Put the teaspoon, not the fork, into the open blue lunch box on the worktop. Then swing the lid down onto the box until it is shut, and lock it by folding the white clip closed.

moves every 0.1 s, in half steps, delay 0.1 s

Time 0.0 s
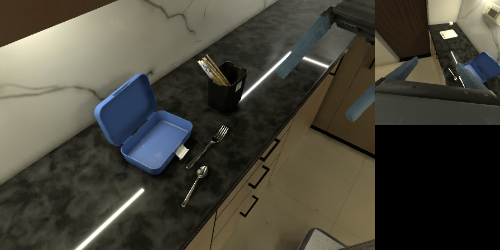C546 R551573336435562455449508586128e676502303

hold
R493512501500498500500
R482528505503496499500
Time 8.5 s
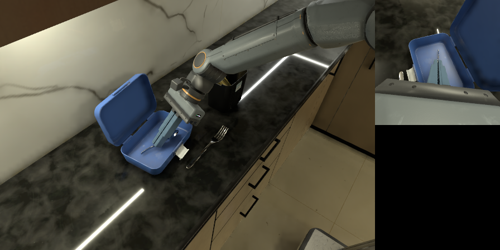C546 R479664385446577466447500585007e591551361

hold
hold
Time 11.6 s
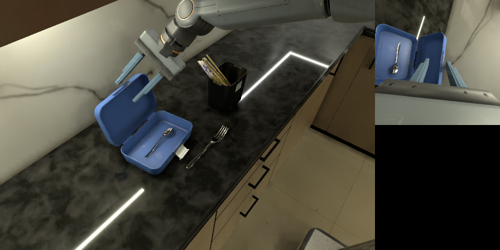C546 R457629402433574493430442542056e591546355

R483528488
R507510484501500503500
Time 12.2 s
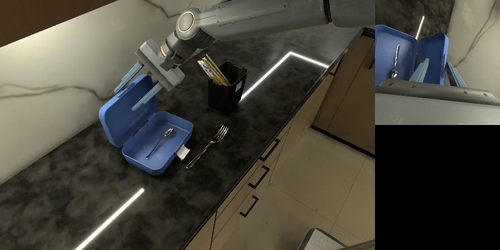C546 R462630396430572494433438540057e596538351

R569504458504500506500
R574508456505500509500
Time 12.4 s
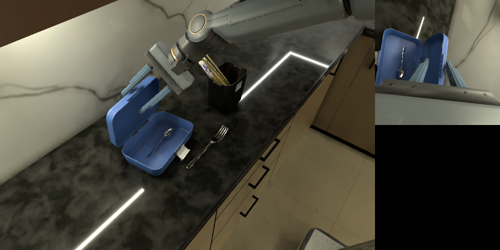C546 R467630393429570495434436539056e601532348

R574510456505500509500
R569530463505500509500
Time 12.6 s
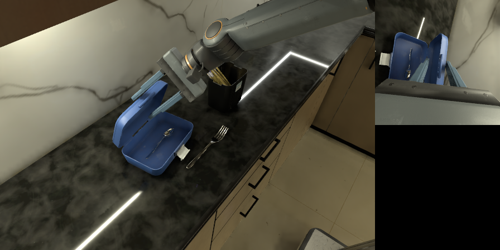C546 R475631388426567497437433538056e606526345

R558552469506500507500
R544562476505500504500
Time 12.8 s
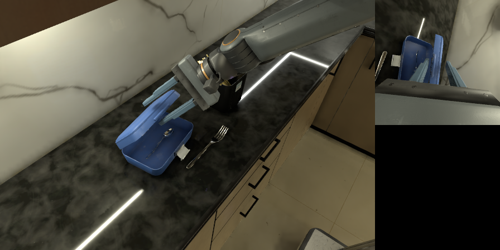C546 R482635384424565498439430537056e609524344

R535556480
R529548484499498502500
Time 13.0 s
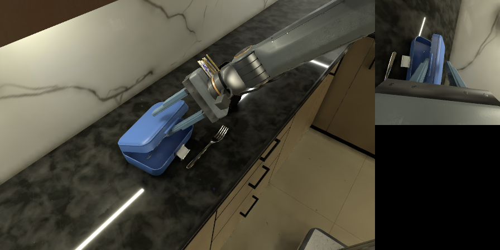C546 R487642381423564499440428536056e608524344

R526538485499500502540
R524526485500500500540
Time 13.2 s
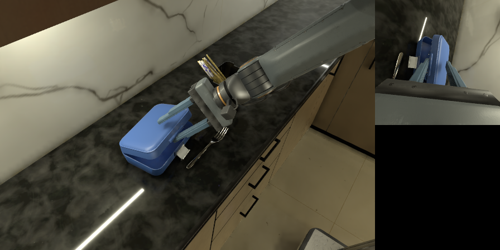C546 R490647380422563499441428536056e608525344

R525516483501500498540
R526508485500500500540
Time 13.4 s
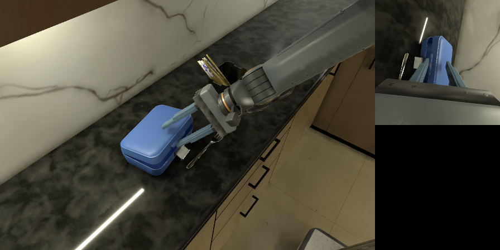C546 R492648378423563499440428536078e608524344

R526506485500500500534
R517506490
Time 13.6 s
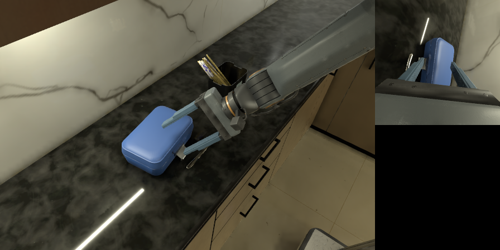C546 R494649377423563499441428536096e609523343

R506508496
R498510499
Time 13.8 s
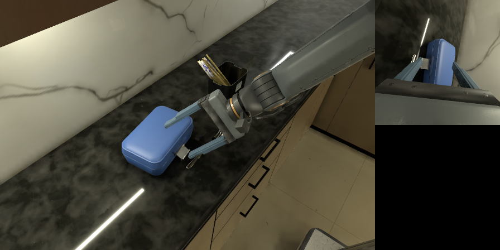C546 R496649376423563499441428536112e609523343

R497508501
hold
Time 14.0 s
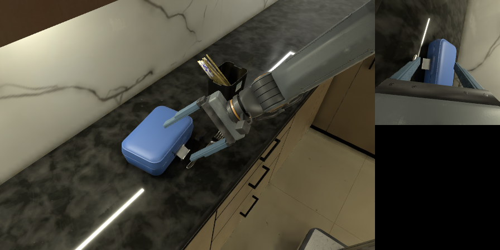C546 R495651376423563499440428536112e609524344

hold
hold
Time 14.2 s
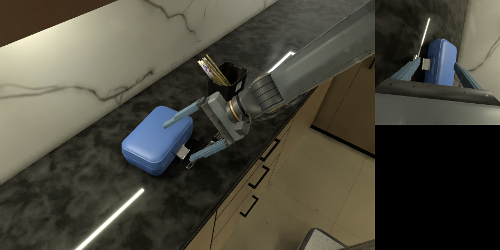C546 R495651376423563499440428536112e609524344

R497502501
R496504500
R495508502
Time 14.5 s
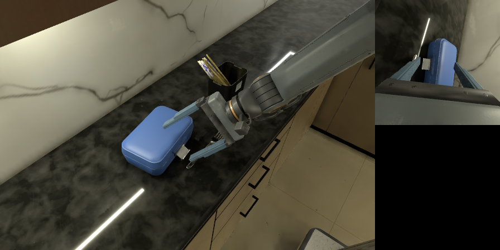C546 R495651376423563499440428536112e608524344

R495508502
R495508502
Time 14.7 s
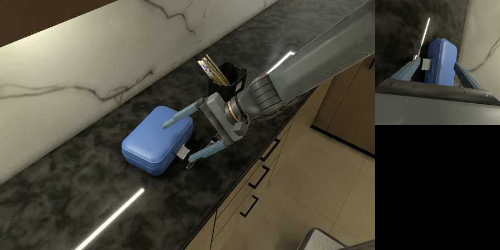C546 R494652377423563499440428536112e607525344

R494508499
R494508499
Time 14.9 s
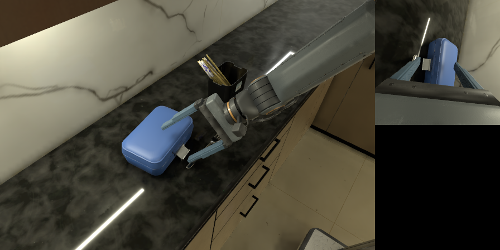C546 R494653377423563499440428536112e607526345

R494508499
R496508500
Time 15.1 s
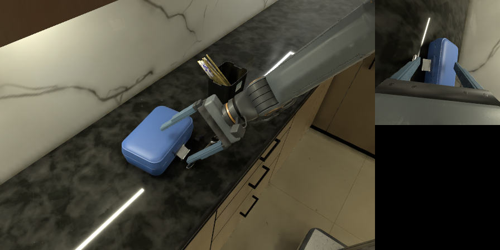C546 R493654377423563499440428536112e606526345

R495508502
R495508502
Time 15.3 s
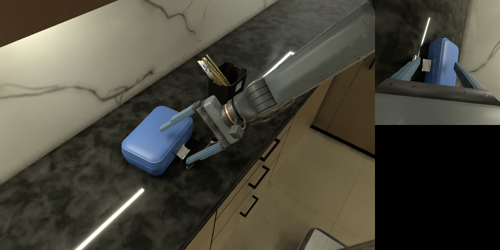C546 R493655377423563499440428536112e605527345

R495508502
R497508503
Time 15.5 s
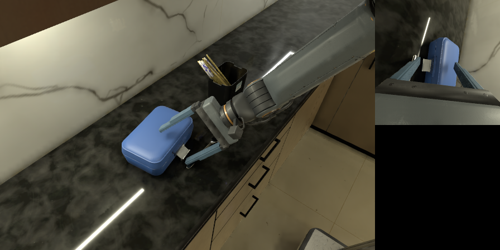C546 R492656377423564499440428536112e604528345

R500500500
hold
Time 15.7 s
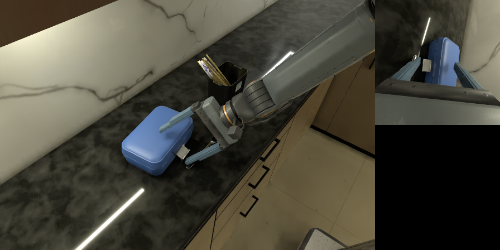C546 R492656377423564499440428536112e605528345

hold
hold
